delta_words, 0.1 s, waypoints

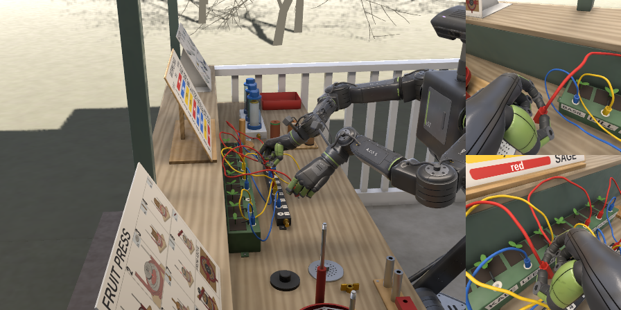R 96 724 1567, -45 83 -33, -60 -1 80, 2, tips 18 35 105, 19 58 108, 7 46 63, -10 43 56, -22 42 51. L 168 690 1307, -39 86 33, 66 0 75, 2, tips 18 -35 106, 19 -59 108, 7 -45 62, -11 -44 56, -22 -42 51. Base. Camera 886, -1 40 92, 100 2 0

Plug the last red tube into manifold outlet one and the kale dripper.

R left 24 down 29 near 40 tipnear 9 cw 2 tipleft 12 close 2t502520488i503480486m500500500r500499500l500500500 L right 7 down 22 away 29 tipaway 5 ccw 3 tipleft 7 close 2t501491496i501510494m500500500r500500500l501501500 B500500500
